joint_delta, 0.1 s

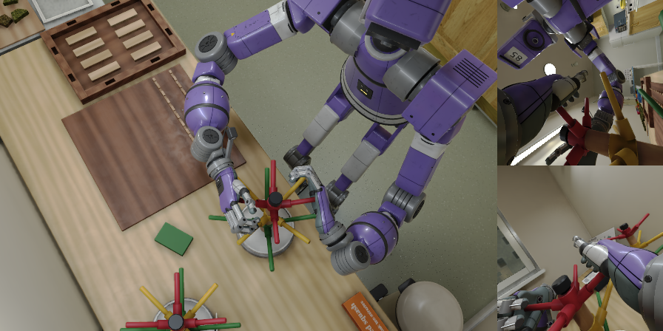R joints 76 33 -58 92 133 -29 -4, 515 74 240, -33 91 -24, 86 40 31, 0, tips 64 95 79, 23 80 105, 4 84 111, -13 78 106. L joints 39 16 1 102 123 -85 -120, 435 60 229, 43 -90 -8, 72 39 -57, 0, tips 65 -96 80, 23 -81 105, 5 -84 111, -13 -78 106. Torso joints 458. Base. Camera 817 237 1266, -32 -25 -92, -72 69 6

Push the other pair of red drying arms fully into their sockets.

R490495491518492528507500t500501500i500500500m500501501r500500500 L512494490480505490497500t500500499i500500500m500499501r500500500 B500500500
